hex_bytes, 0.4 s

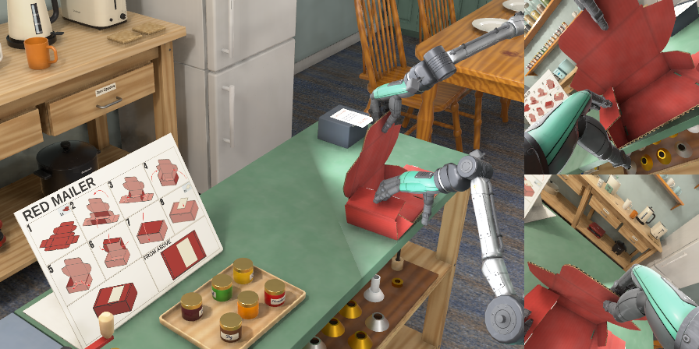R 303 760 1544, -6 100 4, -84 -8 54, 0, tips 15 37 124, 22 49 125, 4 50 125, -12 53 121, -27 50 109. L 347 900 1393, -22 97 14, 81 26 -52, 96, tips 15 12 123, 20 -98 126, 5 -106 125, -12 -107 122, -28 -104 102. Base. Camera 1805, 1 50 86, 100 -1 0

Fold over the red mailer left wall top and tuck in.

800800800800800800FFF8008008008008008008008008008008008008008008008008008008008008000008008008008027617DE800800800800800800800800800800800800
